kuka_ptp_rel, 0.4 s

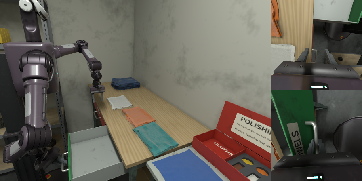R joints -3 39 -118 88 85 -34 -38, 108 -201 717, 67 -2 -75, -75 2 -67, 12. L joints 103 30 -120 115 -64 1 80, 395 112 959, -1 1 -100, -100 4 1, 56. Torso joints 819. Base. Camera 187 -972 1441, 43 84 -34, 89 -45 3

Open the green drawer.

R: PTP_REL {A1 -2.70, A2 -0.11, A3 2.10, A4 -0.77, A5 -0.03, A6 1.80, A7 -0.53}
R: GRIP(0.0)
